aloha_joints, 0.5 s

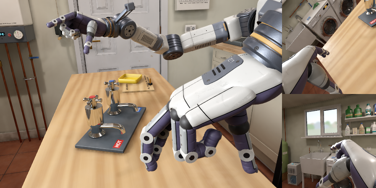R joints 70 21 -52 75 36 -24 61, 783 -7 310, 50 73 -47, 76 -11 64, 72, tips 15 -12 123, 15 105 124, 6 44 75, -10 40 66, -21 39 60. L joints 89 73 -76 87 93 -66 -6, 589 438 192, 0 0 -100, -94 34 0, 96, tips 15 12 123, 23 -106 124, 6 -106 125, -10 -40 66, -22 -39 60. Torso joints 689. Base. Camera 695 649 368, -16 -92 -35, -98 18 -4
[1.556, 1.273, -1.323, 1.524, 1.622, -1.158, -0.104, 1.00, 0.015, 0.012, 0.123, 0.023, -0.106, 0.124, 0.006, -0.106, 0.125, -0.010, -0.040, 0.066, -0.022, -0.039, 0.060, 1.221, 0.371, -0.903, 1.307, 0.632, -0.417, 1.066, 0.75, 0.015, -0.012, 0.123, 0.015, 0.105, 0.124, 0.006, 0.044, 0.075, -0.010, 0.040, 0.066, -0.021, 0.039, 0.060, 0.689, 0.000, 0.000, 0.000]

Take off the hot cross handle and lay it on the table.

[1.556, 1.274, -1.323, 1.523, 1.623, -1.158, -0.105, 1.00, 0.015, 0.012, 0.123, 0.023, -0.106, 0.124, 0.006, -0.106, 0.125, -0.010, -0.040, 0.066, -0.021, -0.039, 0.060, 1.441, 0.182, -1.071, 1.041, 0.905, -0.896, 0.727, 0.75, 0.015, -0.012, 0.123, 0.016, 0.106, 0.124, 0.006, 0.044, 0.075, -0.010, 0.040, 0.066, -0.021, 0.039, 0.060, 0.689, 0.000, 0.000, 0.000]
